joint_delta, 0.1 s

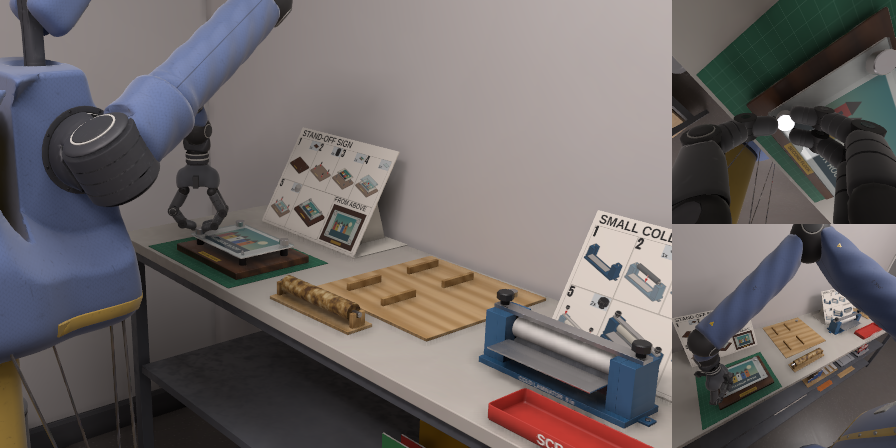R joints 120 -15 -123 97 -46 24 -116, 603 301 61, -1 0 -100, 75 -66 0, 13, tips 0 -19 158, 15 16 160, -15 17 160. Torso joints 693. Camera -678 -1639 766, 64 71 -29, 74 -67 1

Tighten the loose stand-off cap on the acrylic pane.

R467516536492441479737487t500511494i500492495m500489495
